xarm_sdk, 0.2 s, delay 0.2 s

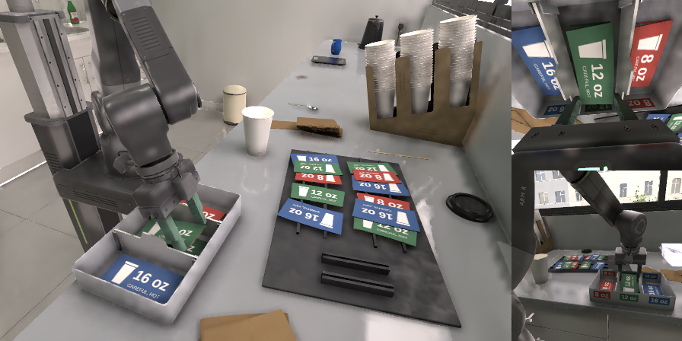R 417 -290 59, 33 -2 -94, 6 100 0, 62. Base. Camera 630 -626 448, -22 80 -55, 96 29 4
arm.set_servo_cartesian([416.8, -289.6, 59.0, 179.9, 19.1, 176.6])
arm.set_gripper_position(476)
base.move(0.0, 0.0, 0.0)

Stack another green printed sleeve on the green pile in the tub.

arm.set_servo_cartesian([416.3, -289.3, 42.5, 180.0, 19.3, 176.6])
arm.set_gripper_position(592)
base.move(0.0, -0.2, 0.0)
